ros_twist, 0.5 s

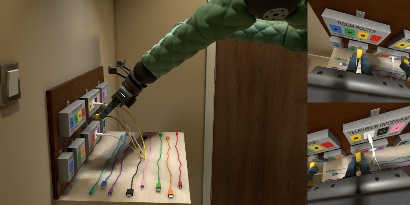R 969 0 1034, 70 -2 -71, -3 -100 0, 14. L 971 152 1033, 71 -1 -71, -2 -100 0, 14. Base. Camera 760 1258 1300, 4 -98 -20, -100 -4 0

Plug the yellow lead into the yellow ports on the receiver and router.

right_twist: {linear: {x: 0.036, y: 0.001, z: 0.001}, angular: {x: -0.01, y: -0.01, z: 0.02}}
right_gripper: {position: 0.000}
left_twist: {linear: {x: 0.036, y: -0.001, z: 0.001}, angular: {x: 0.00, y: 0.01, z: -0.01}}
left_gripper: {position: 0.001}
cmd_vel: {linear: {x: 0.000, y: 0.000}, angular: {z: 0.000}}
